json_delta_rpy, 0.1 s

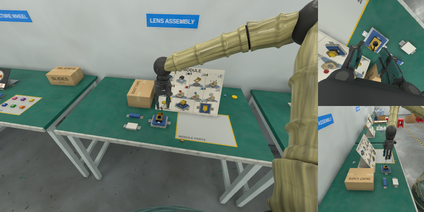R 720 -193 159, 8 -3 -100, 11 99 -2, 44. Base. Camera 131 -23 667, 73 -19 -65, -25 -97 0

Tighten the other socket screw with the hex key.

{"arm": {"position": {"x": -0.2, "y": 1.0, "z": -3.8}, "rotation": {"roll": -0.8, "pitch": -0.1, "yaw": 0.7}, "grip": 0.29}}
